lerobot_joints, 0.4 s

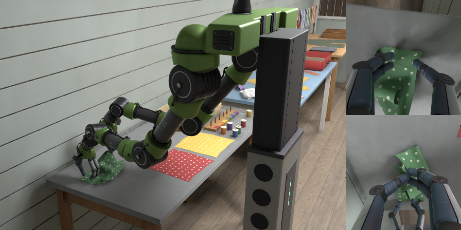R joints -14 30 72 -8 -63 -168, 703 -80 94, 0 0 -100, -100 -5 0, 0, tips 0 3 142, 12 15 145, -12 15 145. L joints -14 29 64 -12 -54 -161, 697 84 32, 0 0 -100, 100 1 0, 37, tips 0 28 145, 12 -26 146, -12 -27 147. Torso joints 645. Base. Camera -451 1225 897, 49 -80 -35, -85 -52 -1
{"right_j1.pos": -14.1, "right_j2.pos": 30.4, "right_j3.pos": 72.1, "right_j4.pos": -8.0, "right_j5.pos": -62.9, "right_j6.pos": -167.8, "right_grip.pos": 0, "right_thumb_x.pos": 0.0, "right_thumb_y.pos": 2.9, "right_thumb_z.pos": 141.7, "right_index_x.pos": 11.5, "right_index_y.pos": 15.2, "right_index_z.pos": 145.1, "right_middle_x.pos": -11.5, "right_middle_y.pos": 15.3, "right_middle_z.pos": 145.1, "left_j1.pos": -14.3, "left_j2.pos": 29.3, "left_j3.pos": 63.6, "left_j4.pos": -11.9, "left_j5.pos": -54.3, "left_j6.pos": -161.3, "left_grip.pos": 30, "left_thumb_x.pos": 0.0, "left_thumb_y.pos": 27.9, "left_thumb_z.pos": 145.1, "left_index_x.pos": 11.5, "left_index_y.pos": -26.1, "left_index_z.pos": 146.5, "left_middle_x.pos": -11.5, "left_middle_y.pos": -26.9, "left_middle_z.pos": 146.5, "t1.pos": 644.5, "forward.pos": 0.0, "left.pos": 0.0, "turn_left.pos": 0.0}

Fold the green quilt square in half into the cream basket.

{"right_j1.pos": -14.1, "right_j2.pos": 30.4, "right_j3.pos": 72.1, "right_j4.pos": -8.0, "right_j5.pos": -62.9, "right_j6.pos": -167.8, "right_grip.pos": 0, "right_thumb_x.pos": 0.0, "right_thumb_y.pos": 11.4, "right_thumb_z.pos": 136.6, "right_index_x.pos": 11.5, "right_index_y.pos": 6.0, "right_index_z.pos": 141.7, "right_middle_x.pos": -11.5, "right_middle_y.pos": 7.3, "right_middle_z.pos": 142.3, "left_j1.pos": -14.6, "left_j2.pos": 30.4, "left_j3.pos": 59.2, "left_j4.pos": -11.9, "left_j5.pos": -51.0, "left_j6.pos": -161.3, "left_grip.pos": 30, "left_thumb_x.pos": 0.0, "left_thumb_y.pos": 28.0, "left_thumb_z.pos": 145.1, "left_index_x.pos": 11.5, "left_index_y.pos": -26.9, "left_index_z.pos": 146.1, "left_middle_x.pos": -11.5, "left_middle_y.pos": -27.0, "left_middle_z.pos": 146.5, "t1.pos": 644.5, "forward.pos": 0.0, "left.pos": 0.1, "turn_left.pos": 0.0}
